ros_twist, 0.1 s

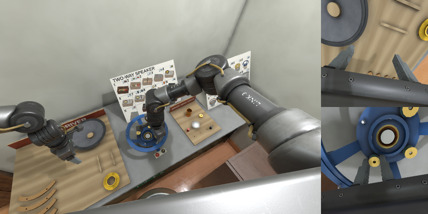R 457 -41 72, 0 -1 -100, 92 40 -1, 24. L 398 353 132, 0 0 -100, -91 -42 0, 88. Base. Camera 125 -12 764, 61 -9 -79, -15 -99 0

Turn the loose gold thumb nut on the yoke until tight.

right_twist: {linear: {x: -0.003, y: 0.006, z: 0.002}, angular: {x: 0.00, y: -0.01, z: -2.01}}
right_gripper: {position: 0.000}
left_twist: {linear: {x: 0.000, y: 0.000, z: 0.000}, angular: {x: 0.00, y: 0.00, z: 0.00}}
left_gripper: {position: 0.088}
cmd_vel: {linear: {x: 0.000, y: 0.000}, angular: {z: 0.00}}
